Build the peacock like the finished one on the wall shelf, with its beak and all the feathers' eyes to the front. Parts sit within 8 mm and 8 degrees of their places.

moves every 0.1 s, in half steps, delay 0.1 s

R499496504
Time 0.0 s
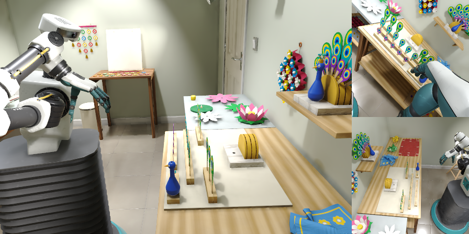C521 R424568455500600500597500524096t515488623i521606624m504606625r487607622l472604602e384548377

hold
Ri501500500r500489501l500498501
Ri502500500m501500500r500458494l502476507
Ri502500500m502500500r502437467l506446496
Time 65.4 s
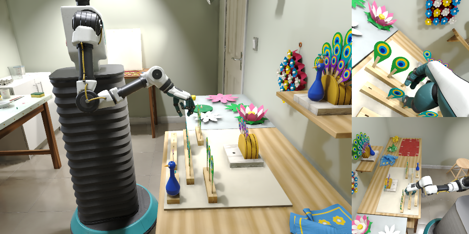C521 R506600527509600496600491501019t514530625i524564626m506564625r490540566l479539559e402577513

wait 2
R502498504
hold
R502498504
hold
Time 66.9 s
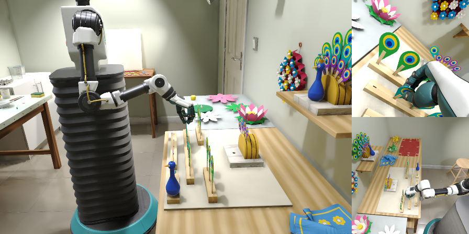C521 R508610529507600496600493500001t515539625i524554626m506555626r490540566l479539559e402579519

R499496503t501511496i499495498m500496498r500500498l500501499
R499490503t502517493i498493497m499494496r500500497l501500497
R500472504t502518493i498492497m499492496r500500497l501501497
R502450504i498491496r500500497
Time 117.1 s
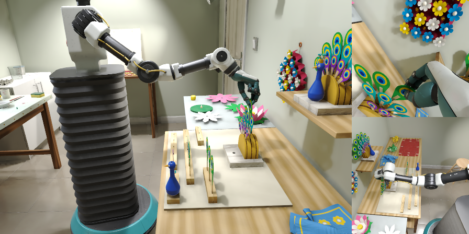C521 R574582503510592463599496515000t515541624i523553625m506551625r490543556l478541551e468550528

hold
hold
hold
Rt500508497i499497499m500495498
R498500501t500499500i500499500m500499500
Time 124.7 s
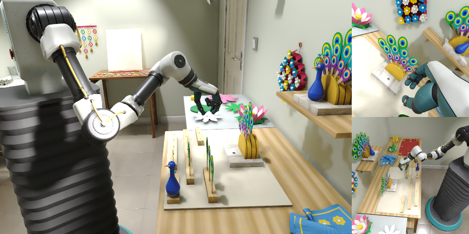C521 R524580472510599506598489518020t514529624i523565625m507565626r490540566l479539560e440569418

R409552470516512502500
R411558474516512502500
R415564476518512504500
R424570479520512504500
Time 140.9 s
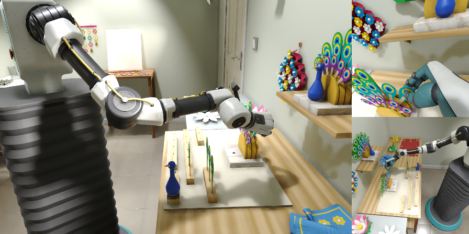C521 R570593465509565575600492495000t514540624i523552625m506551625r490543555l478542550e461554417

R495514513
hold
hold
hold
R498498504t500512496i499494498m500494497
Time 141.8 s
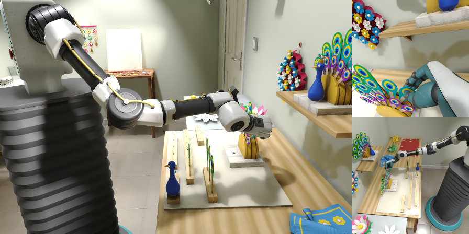C521 R570596467509565575600492495000t514538624i523553625m506553625r490543555l478542550e461556420

R498488498t500489500i500511500m500512500r500498504l500498504
R497474488t501492500m500510500r500499503l500499503
R496462480r500498507l501498505
R492452475492500499500r500499504l501499502
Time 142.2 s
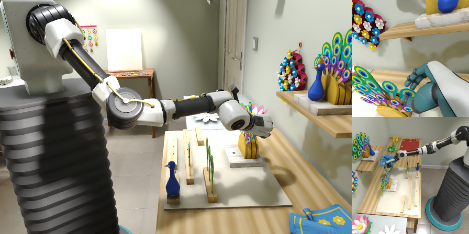C521 R570594466509565575600492495018t515529624i523563625m506563625r490542559l478541553e461555419

R484446475484500500500l500500502
R468442479474500500500r500500502l500500502
R450444485466500501500r500500502
R431452496462500500500r500500502
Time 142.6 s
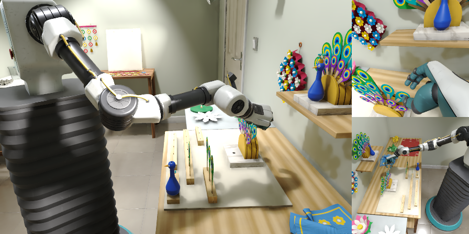C521 R566585460509574566600492496020t515529624i523564625m506564625r490541563l478540557e459551410

R418460506460500500500r500500502l500500502
R401476515462500500500r500500502
R394488522462502502500
R388506525464500501500l501500501
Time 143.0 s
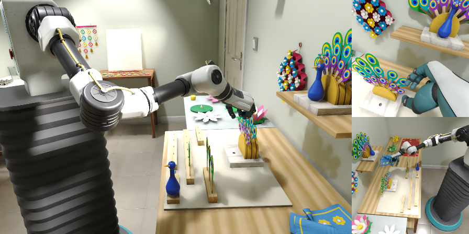C521 R549579461510589544600490498020t515529624i523564625m506564625r490540566l478540559e453545397

R390516522466500501500
R387528519468500501500
R391534512470500501500
R396546506470500501500
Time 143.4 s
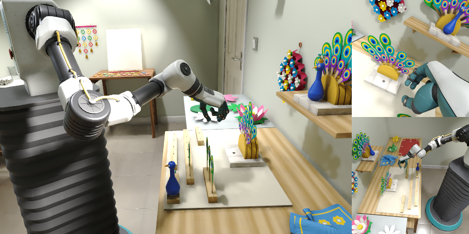C521 R528583464510597523599490499020t515529624i523564625m506564625r490541566l479539559e444550395

R402556501468500503500
R416564500470502503500
R436564500474500502500
R464554499480500502500
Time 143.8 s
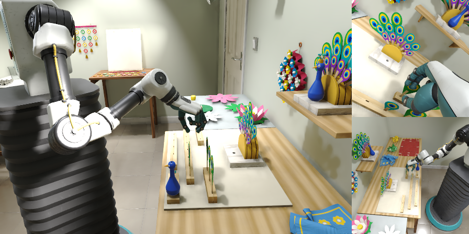C521 R510593463510599503600490500020t515529624i523564625m506564625r490541566l479539559e424569409

R486538499488500501500
R498522500494500501500
R500508502
hold
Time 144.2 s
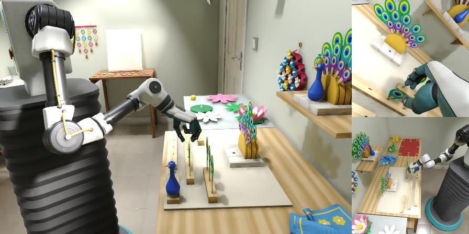C521 R507601462509600496600491501020t515529624i523564625m506564625r490541566l479539559e415575418

hold
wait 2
R500498504
R502498504
hold
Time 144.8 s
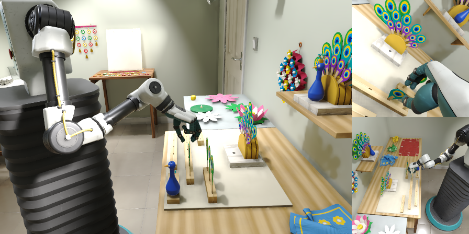C521 R507601462509600496600491501020t515529624i523564625m506564625r490541566l479539559e415576419

hold
hold
R500520504t500505500i500495500m501495500
R503542506498502502500
R503548506i500495500m500495500
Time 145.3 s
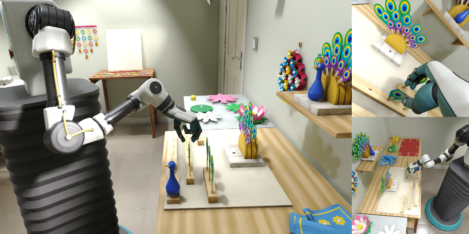C521 R507603462509600496600491501016t515531624i523562625m506562625r490541566l479539559e414576421

R503536506t500504500i500495500m500495500
R500520504t500504500i500495500m500495500
Rt500504500i500495500m500495500
Rt500504500i500494500m500495500
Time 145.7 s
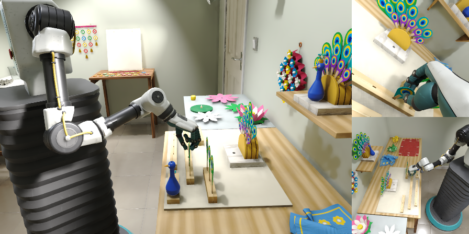C521 R508610463508600495600492500006t515535624i524556626m507556625r490541566l479539559e413577423

Rt500504500m500495500
Rt500504500m500497500
R500492502t500504499i499497499m500498499
R500472504t501510496i499495498m499496497r500500498l500500498
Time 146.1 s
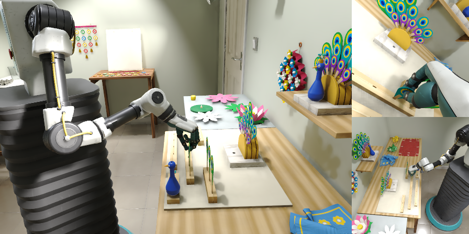C521 R508610463508600495600492500000t515538625i524552626m507552626r490541566l479539559e412577423

R502450504t501516493i498492496m499493495r500500497
R511426507506500499500t502517493i498492496l501500497
R523418506512500501500i498491496m499492496r500500497
R551414505520500500500i498491497r500500497l501500498
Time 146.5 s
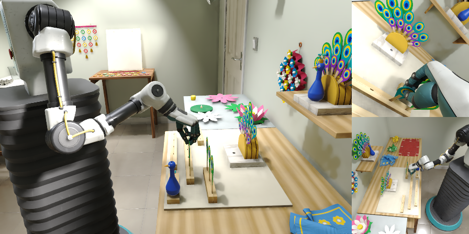C521 R508602463508600496600492500000t515540624i524551625m506551625r490540563l479540557e416576421

R576422501526500500500r500500497l500500498
R596434493530500499500r500500497l500500498
R603446486532500501500
R606460474530500501500r500501497l500501498
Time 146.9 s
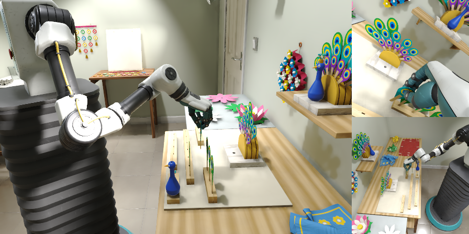C521 R522587463508599512600492499000t515540624i525550626m506551625r490540560l479540555e436563404

R607468464530500499500
R606480452528500497500
R605492444530502497500r499501498l500501498
R603510440532502499500
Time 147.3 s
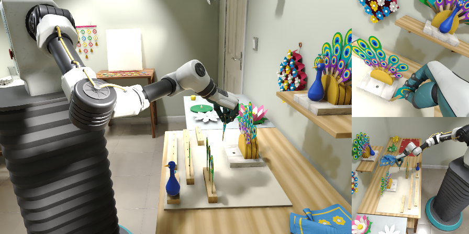C521 R543581457508595532600493498000t515540624i525550626m506551625r490541558l479541553e450541392

R597526441534500499500
R582542450538500498500
R567554464540500496500
R546560482540502498500
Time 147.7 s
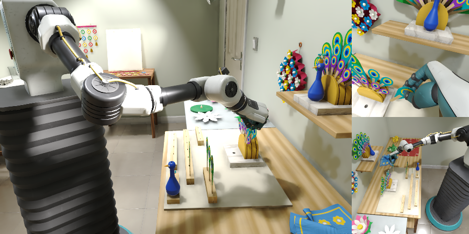C521 R561584446508585552600494496000t515540624i525550626m506551625r490542556l478541551e456541396

R530558499540502498500
R517550512538502498500
R510538519534502497500
R502524520524500498500
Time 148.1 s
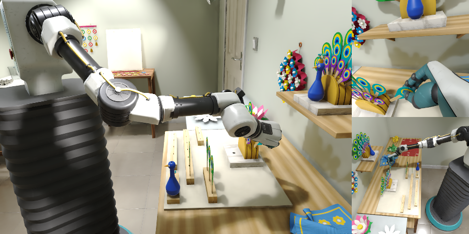C521 R569595445509567573600494493000t515540624i525550626m506551625r490542556l478541551e461547407

R498512516516500498500
hold
Ri496491496r500501500
R496496500500500500500
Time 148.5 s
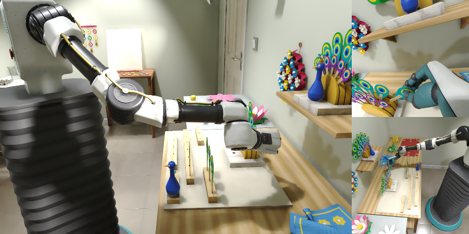C521 R570599448510557581600494492000t515540624i525550626m506551625r490542556l478541551e464548412

R496496500
hold
hold
hold
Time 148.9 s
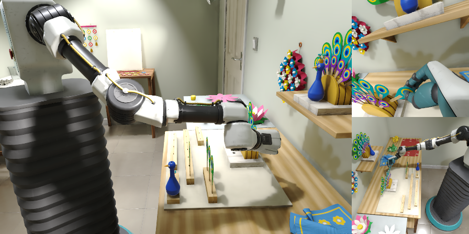C521 R570599448510557582600494492000t515540624i522551625m506551625r490542556l478541551e464548412

hold
R494494501
R492492501
hold
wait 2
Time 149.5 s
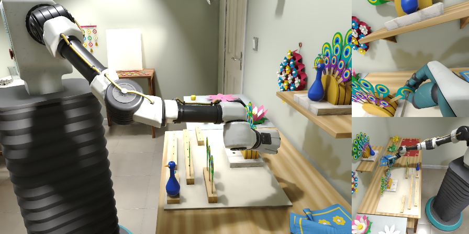C521 R570598448510557581600494492000t515540624i522551625m506551625r490542556l478541551e464548411

R497500506502500500500
R497500510504498500500
R499500512
R499498510
R498506516
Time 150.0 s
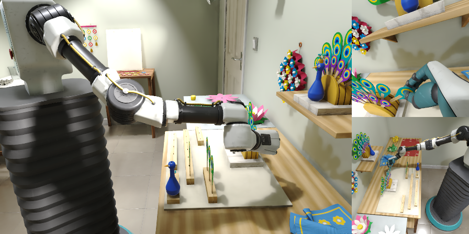C521 R570599449509556583600494493000t515540624i522551625m506551625r490542556l478541551e465548413

R496512522t501516494i499491496m500493497
R495514531
R495514531
R495516531
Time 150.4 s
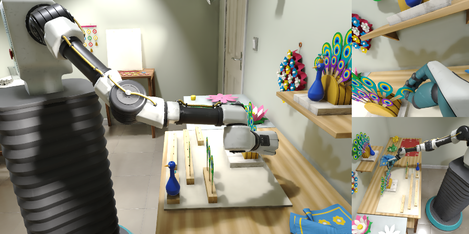C521 R570602453509556583600494493000t515540624i523550625m506551625r490542556l478541551e465550416

R497514528
R498506518
hold
hold
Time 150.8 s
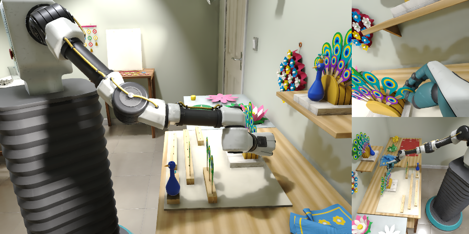C521 R570605458509556583600494493000t515540624i524550625m506551625r490542556l478541551e466551420

hold
R494498505t501508497i499496498m500496498
Rt500499500i500499500m500499500
R497498506t500498500i500502500m500502500
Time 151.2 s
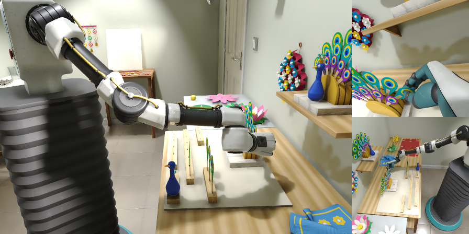C521 R570605458509556583600494493000t515539624i524551625m506551625r490542556l478541551e466552420

R497496506502500500500t500496500i500505500m500505500
R498494502t500490500i501515501m500513500r500499502l500499501
R497490494i500513500r500497503l501497503
R496480480t500495500i500508500r500498506l500498505
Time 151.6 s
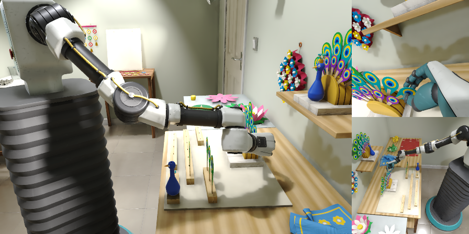C521 R570605458509555583600494493017t515530624i524563626m506562625r490541558l478540552e466551420

R495472468498500500500m500502500r500499504
R495470466494500501500r500500503l500500502
R494470474486500499500r500500502l501501503
R490464477474500498500r500500502
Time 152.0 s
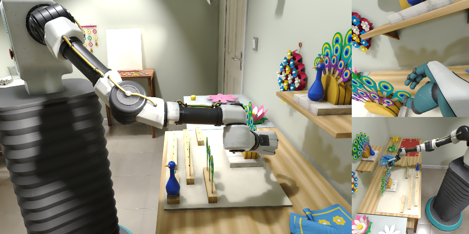C521 R570601452509557582600494493020t515529624i524565625m506564625r490540562l478539556e465550416

R484454477466500499500r500500502l501500502
R478446480460500500500r500500502l500500501
R469442487458500500500r500500502l500500501
R460440498458500500500l500500501
